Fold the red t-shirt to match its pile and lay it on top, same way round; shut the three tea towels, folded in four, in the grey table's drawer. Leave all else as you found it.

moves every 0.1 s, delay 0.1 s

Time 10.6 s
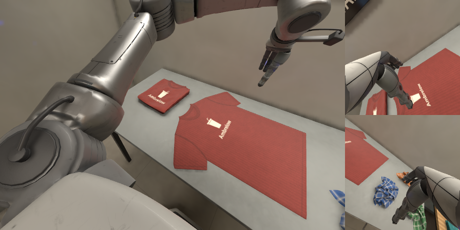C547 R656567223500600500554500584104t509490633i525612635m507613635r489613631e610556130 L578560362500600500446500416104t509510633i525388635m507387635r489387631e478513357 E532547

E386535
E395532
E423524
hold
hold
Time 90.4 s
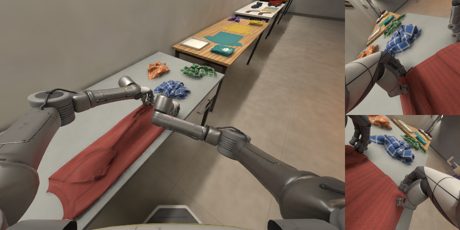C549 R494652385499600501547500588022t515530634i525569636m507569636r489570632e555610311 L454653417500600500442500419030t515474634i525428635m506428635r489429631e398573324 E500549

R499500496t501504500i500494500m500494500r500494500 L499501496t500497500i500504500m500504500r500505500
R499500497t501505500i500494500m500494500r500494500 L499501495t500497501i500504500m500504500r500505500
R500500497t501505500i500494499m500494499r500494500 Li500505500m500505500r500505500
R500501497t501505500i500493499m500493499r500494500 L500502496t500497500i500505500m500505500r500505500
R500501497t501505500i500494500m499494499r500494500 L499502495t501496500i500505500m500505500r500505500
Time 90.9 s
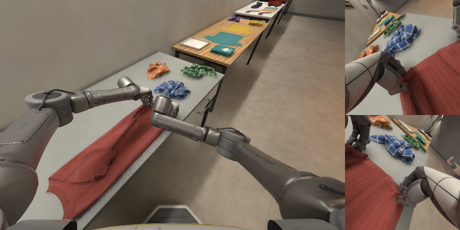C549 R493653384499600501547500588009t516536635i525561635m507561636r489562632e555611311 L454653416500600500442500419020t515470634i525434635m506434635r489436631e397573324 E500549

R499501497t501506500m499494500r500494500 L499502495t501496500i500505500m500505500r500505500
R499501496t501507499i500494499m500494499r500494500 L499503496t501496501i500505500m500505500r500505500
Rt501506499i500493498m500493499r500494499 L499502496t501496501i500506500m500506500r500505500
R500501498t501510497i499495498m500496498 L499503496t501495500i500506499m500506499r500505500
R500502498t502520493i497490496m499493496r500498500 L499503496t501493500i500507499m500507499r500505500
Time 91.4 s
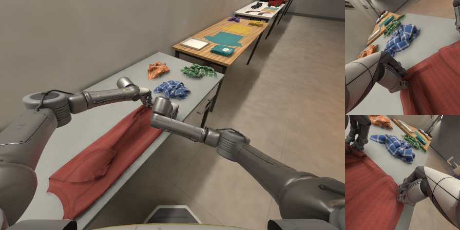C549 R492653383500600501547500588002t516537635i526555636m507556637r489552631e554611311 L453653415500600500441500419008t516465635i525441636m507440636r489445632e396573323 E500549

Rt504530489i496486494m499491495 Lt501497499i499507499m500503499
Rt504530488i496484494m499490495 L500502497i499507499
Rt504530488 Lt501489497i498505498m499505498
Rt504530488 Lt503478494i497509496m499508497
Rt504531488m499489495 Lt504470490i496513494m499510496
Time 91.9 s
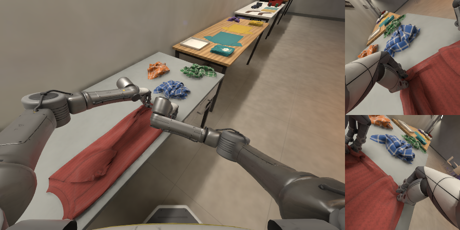C549 R492653383500600501547500588000t516539635i527554636m506557637r489551632e554611311 L453653415500600500442500419004t516464635i525444636m506442636r489448632e395573323 E500549

R501501499t504531488 Lt504469488i497515493m500510495
Rt504531487i494485493 L500502498t503471488
Rt504531487m500488494 Lt503471488
Rt504531487 Lt503471488
Rt504531487i492487494 Lt503471489
Rt504531487 Lt503471489
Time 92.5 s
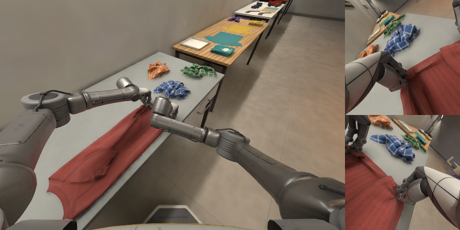C549 R492653383500600501547500588000t517539635i529552635m505556637r489551632e554611311 L452653415500600500442500419002t516462635i528445636m508442636r489447632e395573323 E500549

R500498499t504531488 L500499498t503471488
R500493498t504530488i497483493 L499493497501500500500t503471488
R499486496501501499500t504530488 L498486496502500500500t503471488
R498478494502501498500t503529488 L497477494502500499500t503471488m498511495
R497473493503500498500t504529487 L496472493502500498500t503471488
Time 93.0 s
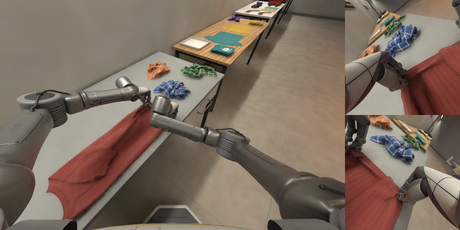C549 R492649382500600501548499588000t517541635i518557636m505554636r489551632e554610310 L452649414500600502442502419002t516462635i528445636m508442636r489447632e391571321 E500549

R496472492t504530487 L496472492502500498500t503471488
R496474492502500499500t504530488 L496474491502500499500t503471489
R495475492502500499500t504530488e495491507 L496474491502500499500t503471489
R495476492502500498500t504530488 L495474491502501498500t503471489
R494475491502500498500t504530488 L494474490502501498500t503471488i494515494
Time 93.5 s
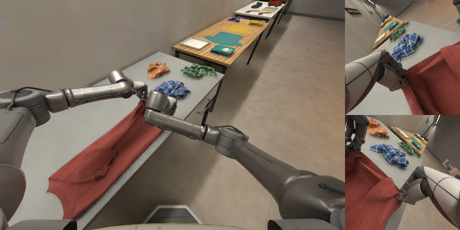C549 R490635378503600506548493588000t517540635i518557636m505553636r489551632e552607313 L449635410503600506442507419002t516461635i528445636m506441637r489447632e382565316 E500549

R493475489t504530487 L494475489t503471488
R492475488502500499500t504530487e498482514 L493475488501500499500t503471488
R489474489503499499500t504530487e514446537 L493475488502500499500t504471488e486486491
R492475488502500499500t504530487e518426545 L492476487502500498500t504471488e486485490
R496476487500501499500t504530488e509432534 L492476487t504471488
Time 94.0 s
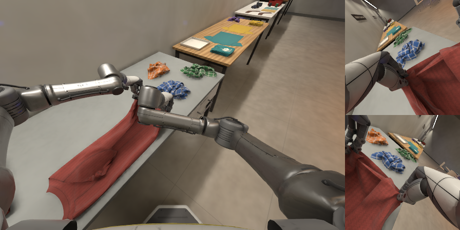C549 R484622374505599511547488588000t517541635i518557636m505553636r489551632e555589326 L445622405506599510442511419002t516461635i527445636m506441637r489447632e373557311 E500549

R494476486500501499500t504530488e499444523 L491477485501500499500t504471488
R492478487t504530487e494454516 L491479486502500499500t504471488
R493483489500500499500t504530487e494466510 L493484488t504471488i494516493
R497489493t504530487e495478506 L497490493500500499500t504471488
R500495497500500500500t504530487e498489503 L500495497t504471488
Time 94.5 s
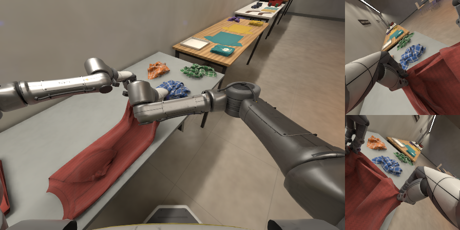C549 R481613368507599513547485587000t517541635i518557636m505553636r489551632e554570333 L441613400508599512442514420002t516461635i526444636m506441637r489448632e367553306 E500549

Rt504530487 L501499499500500500500t503471488
Rt504530487 L501499499t503471488
Rt504530487 Lt503471488
Rt504530487 Lt503471488
Rt504530487 Lt503471488
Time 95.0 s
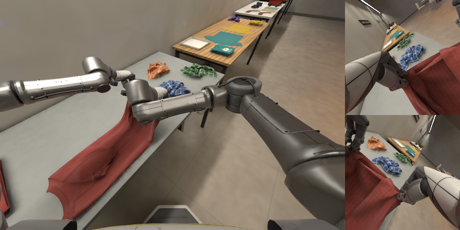C549 R481612367507599513547485587000t517541635i518557636m505553636r489551632e554567333 L440612399508599512442515420002t517461635i525444636m506442637r489448632e366552305 E500549

R502499498t504530487 Lt503471488
Rt504530487 Lt503471488
Rt504530487 Lt503471488
Rt504530487 Lt503471488
Rt504530487 Lt503471488
Rt504530487 Lt503471488
Rt504530487 Lt503471488 B496503500
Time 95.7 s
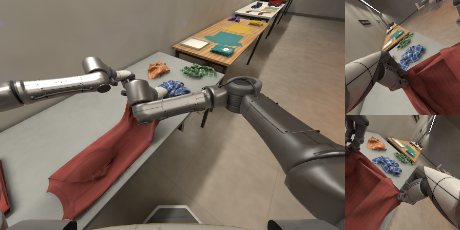C549 R481612367507599513547485587000t517541635i518557636m505553636r489551632e554567333 L440612399508599512442515420002t517461635i525444636m506442637r489448632e366552305 E500549

Rt504530487 Lt503471488 B489509499
Rt504530487 Lt503471488 B482515499
Rt504530487 Lt503471488 B475520500
R498497497t504530487 Lt503471488 B468526500
Rt504530487 Lt503471488 B461531499
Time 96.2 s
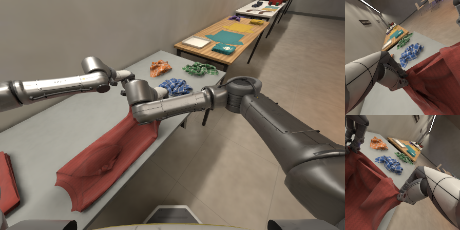C549 R480612366507599513547486587000t517541635i518557636m505553636r489551632e555567335 L440612398508599512442515420002t517461635i525444636m506442637r489448632e366551305 E500549

Rt504530487 Lt503471488 B456535499
Rt504530487 Lt503471488 B452538500
Rt504530487 Lt503471488 B449541500
Rt504530487 Lt503471488 B447544499
Rt504530487 Lt503471488 B446545499
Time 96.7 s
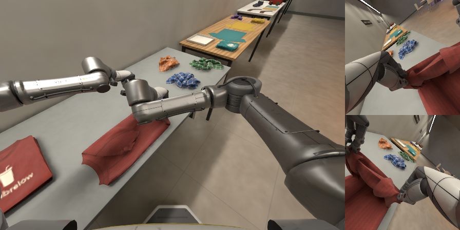C549 R480611367507599513547485587000t517541635i518557636m505553636r489551632e553567333 L440612399508599512442515420002t517461635i525444636m506442637r489448632e365552304 E500549

Rt504530487 Lt503471488 B445544499
Rt504530487 Lt503471488 B446543499
Rt504530487 Lt503471488 B448542500
Rt504530487 Lt503471488 B451539500
Rt504530487 Lt503471488 B455536499
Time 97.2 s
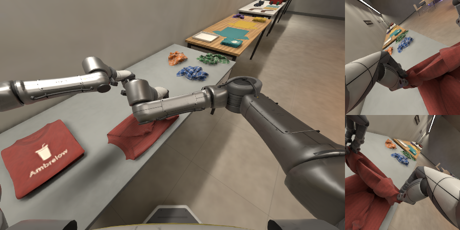C549 R481611367507599513547485587000t517541635i518557636m505553636r489551632e554567334 L440612399508599512442515420002t517461635i525444636m506442637r489448632e366552305 E500549

Rt504530487 Lt503471488 B461532499
Rt504530487 Lt503471488 B467527500
Rt504530487 Lt503471488 B473521500
Rt504530487 Lt503471488 B480516500
Rt504530487 Lt503471488 B488510500
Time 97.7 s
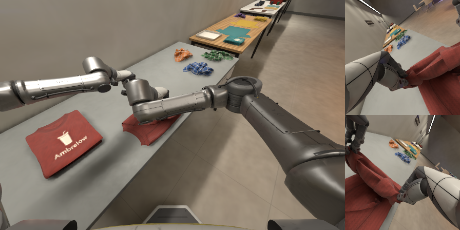C549 R481611368507599513547485587000t517541635i518557636m505553636r489551632e555567334 L441612400508599512442515420002t517461635i525444636m506442637r489448632e367552306 E500549

Rt504530487 Lt503471488
R502500500t504530487 Lt503471488
Rt504530487 Lt503471488
Rt504530487 Lt503471488
Rt504530487 Lt503471488
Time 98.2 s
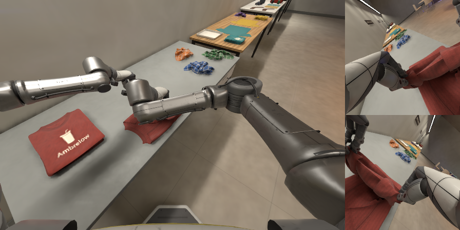C549 R481612367507599513547486587000t517541635i518557636m505553636r489551632e554567333 L440612399508599512442515420002t517461635i525444636m506442637r489448632e366552304 E500549

Rt504530487 Lt503471488
Rt504530487 Lt503471488
Rt504530487 Lt503471488
Rt504530487 Lt503471488
Rt504530487 Lt503471488
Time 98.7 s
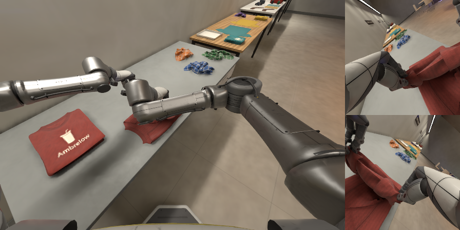C549 R481612367507599513547485587000t517541635i518557636m505553636r489551632e554567333 L440612399508599512442515420002t517461635i525444636m506442637r489448632e366552305 E500549

Rt504530487 Lt503471488
R499501496t504530487 L499500496t503471488
R498504494501500499500t504530487e495499500 L498504493501500499500t503471488
R496508490503500499500t504530487e492496501 L495508489502500498500t503471488
R493511486504500499500t504530487e489495501 L492511486503500498500t503471488
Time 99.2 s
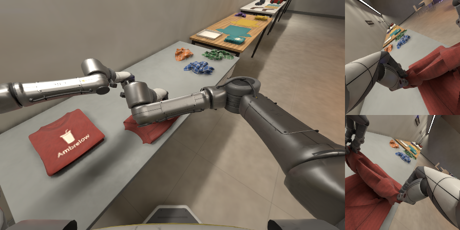C549 R480613366508599514547484587000t517541635i518557636m505553636r489551632e553567333 L439613397509599513442516420002t517461635i525444636m506442637r489448632e365552303 E500549

R491514484504499498500t504530487e486497500 L491514484504499498500t503471488
R491515484503499498500t504530487e484498499 L492514484504499497500t503471488
R493515485503500498500t504530487e484498499 L492516484503500497500t503471488
R493516486504500498500t504530487e483498499 L493516485503500497500t503471488
R494516486504500498500t504530487e482500498 L494517486504500498500t503471488
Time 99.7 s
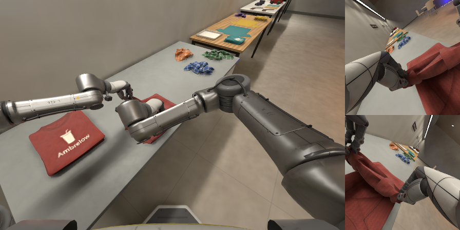C549 R475622358511597522546475585000t517541635i518557636m505553636r489551632e544565334 L434622389514597520444524421002t517461635i525444636m506442637r489448632e358561293 E500549

R494516487503499498500t504530487e484499498 L494517487504500498500t503471488
R494516488503499498500t504530487e483501497 L494517487504500497500t503471488
R495518488504500498500t504529487e482504496 L494517488504500497500t503471488
R495518488504500498500t504529487e483503496 L495518489504500497500t503471488
R495518489504500498500t504530488e481504495 L496519489504500497500t503471488
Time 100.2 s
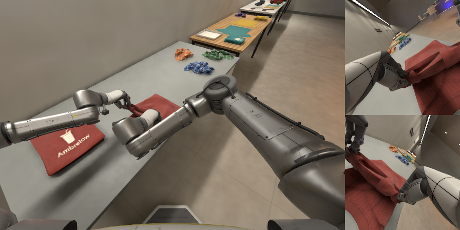C549 R472632352515595529544468584000t517540635i518557636m505553635r489551632e535566332 L431631384519595527445532423002t517461635i525444636m506442637r489448632e355573283 E500549

R495519489504500498500t504530488e481505494 L496520489504499497500t503471488
R496519490504500498500t504530488e481508493 L495520490504499497500t503471488
R497519490504500498500t504530488e482508493 L496521490504500497500t503471488
R497520490504500498500t504530488e482510492 L497521491504500498500t503471488
R497518492504500498500t504530488e485510492 L498518492504500498500t503471488
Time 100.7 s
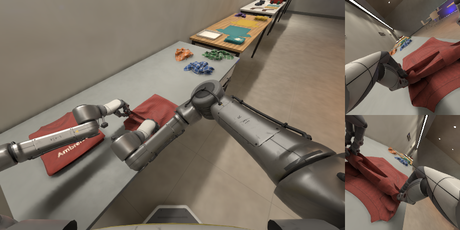C549 R469642348519591536542459581000t517541635i518557636m505553635r489551632e526570329 L428642379523591533447540425002t517461635i525443636m506442637r489448632e356587273 E500549

R498514494503500499500t504529487e489509493 L499514494503500498500t503471488
R500508496t504530487e494505496 L499508496t503471488
Rt504530487 L501503498t503471488
Rt504530488 Lt503471488
Rt504530488 Lt503471488
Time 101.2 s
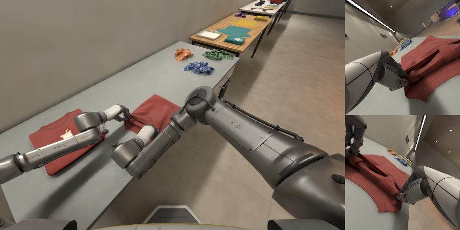C549 R469647347520590538542457580000t517541635i518557636m505553635r489551632e523572327 L428647378525590535448543426002t517461635i525443636m506441637r489448632e357592270 E500549

Rt504530488 Lt503471488
Rt504530487 Lt503471488
Rt504530487 Lt503471488
Rt504530487 Lt503471488
Rt503526489i503483493m501495496r500503500 Lt503475490i497514494m500509495r500498500
Rt500509495i504494497m501506499r500513501 Lt500491496i500500499m500498498r500491500
Rt498490499i504512500m501517500r500522500 Lt498509499i501484500m500486499r500480501
Rt497482499i503519500m500521500r500525501 Lt497516500i500481500m499482499r500476501
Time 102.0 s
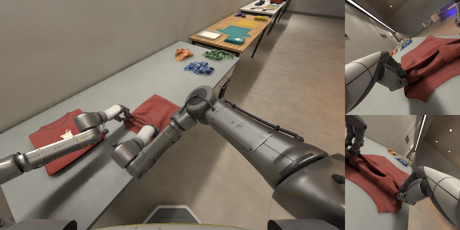C549 R469647347520590538542457580004t517540634i523560636m507561635r489564632e523572327 L428647378525590535448543426008t517461634i525439636m507435636r489438632e357592270 E500549

Rt497480500i503521499m500519500r500514499 Lt497518500i500481498m500485499r500485499
Rt498490500i501511499m500509500 Lt498509500i500492499m500493499r500493499
Rt500498500i500503499m500502500 Lt500502500m500499500
Ri500499500 Lr500499500
Rm500499500 Li500501500m500501500
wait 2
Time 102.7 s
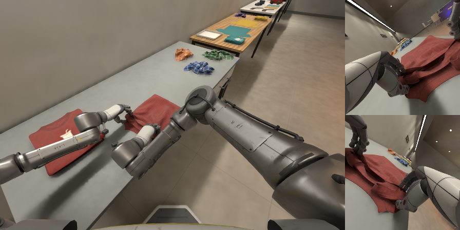C549 R469647347520590538542457580038t514524634i525578635m507578635r489578631e523572327 L428647378525590535448543426038t514476634i525422635m506422635r489422631e357592270 E500549

hold
R500499498 L500499498
R499500496498499501500e503504500 L499500497498500501500
R497500494496498502500e505505500 L497500494496500503500
R495500491495497503500 L495500491496500504500
R493500488495496502500 L493500489496500503500
R492501487496496502500 L492501487496500502500
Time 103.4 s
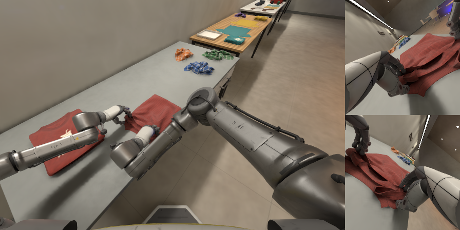C549 R466647343516593533540464584038t514524634i525578635m507578635r489578631e524574327 L425648375521593530447537424038t514476634i525423635m506422635r489422631e354587270 E500549

R492500488496497502500 L492500487496500502500
R494500489496497502500 L493500489496500503500
R496498492496497502500 L496498492496500503500
R498496495496497502500 L498496495496500503500
R499492497496497502500 L498492496496500503500
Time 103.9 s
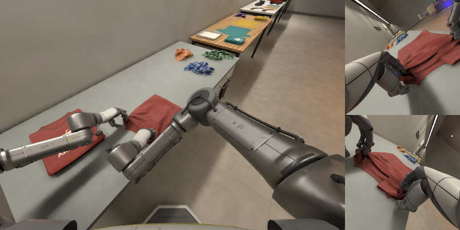C549 R462647338511596527536471589038t514524634i525578635m507578635r489578631e525574327 L422648370517596524445529421038t514476634i525423635m506422635r489422631e352580270 E500549

R499488498496498502500 L498487497496500503500
R500484499496499502500 L499484498496501502500
R500484499496499501500e505489505 L500484500497501502500
R501486501497499501500e505488505 L501485500497500502500
R502488501497500501500e505491504 L502486501497500502500
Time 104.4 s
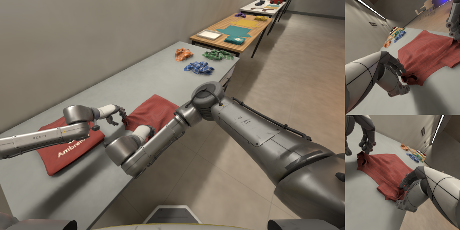C549 R462641338508598520534478592038t514524634i525578635m507578635r489578631e528569330 L421641369513598518444522420038t514476634i525423635m506422635r489422631e350569274 E500549

R503488502 L502487502498500502500
R504489503498501501500 L503488503498500502500
R504489504498501501500 L504489503
R505489505498500501500 L506488505498500501500
R506490506498500501500e507490504 L507489506498500502500
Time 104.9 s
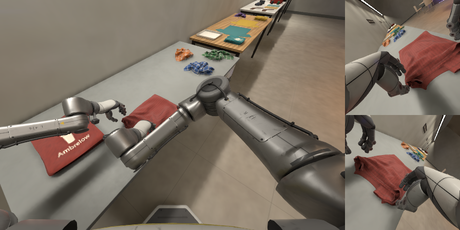C549 R463635340506599516535483592038t514524634i525578635m507578635r489578631e533565332 L422636371510599514444517419038t514476634i525423635m506422635r489422631e350562279 E500549

R507490507498501501500e507485505 L507489507498500502500
R508490508498501501500e509485505 L508490508498500501500
R508491510498501501500e510489504 L508490509498500501500
R509492511497501501500 L510490511499500502500
R510492511 L510491511498500502500
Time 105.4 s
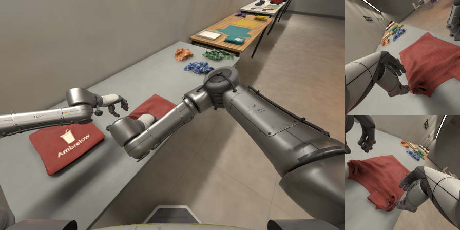C549 R466631344505599512537487592038t514524634i525578635m507578635r489578631e536560333 L425631376508599510443513419038t514476634i525423635m506422635r489422631e352559284 E500549

R509493510498500501500 L509492511
R508494508 L508493509499500501500
R505496505 L506496505
R503498501500500500500
R501499499 L501498499
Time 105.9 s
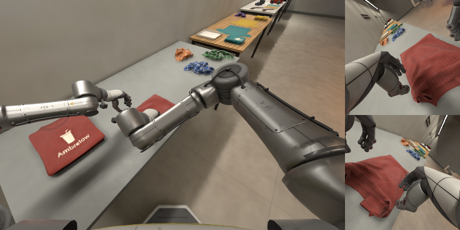C549 R469629349504599510537490592038t514524634i525578635m507578635r489578631e542557335 L428629380506599508443510419038t514476634i525423635m506422635r489422631e356557290 E500549

hold
hold
R507498507t500497500i500503500m500503500r500503500 L507499506t500502500i500497500m500497500r500497500
R513498516499501500500 L513498515499500501500
R520498525498501501500m500502500 L520497525m500498500r500498500
